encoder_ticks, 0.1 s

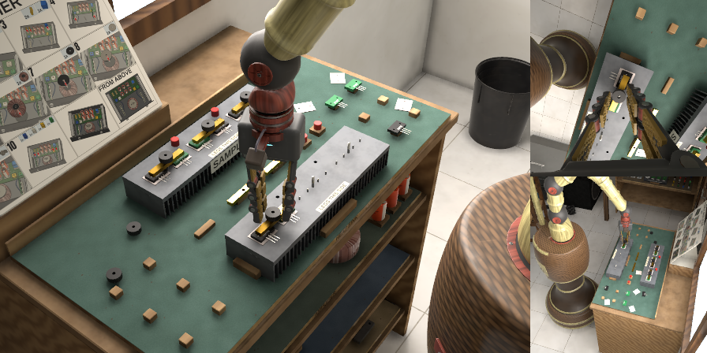R joints 37 4 38 107 1 31 82, 389 -268 103, 0 1 -100, 86 -50 0, 31. Torso joints 221. Base. Camera 616 502 890, -20 -72 -67, -96 28 -2
2471,2092,2483,3261,2057,2406,2986,31,221,0,0,2048

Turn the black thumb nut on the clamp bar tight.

2472,2092,2482,3261,2058,2407,3104,0,221,0,0,2048
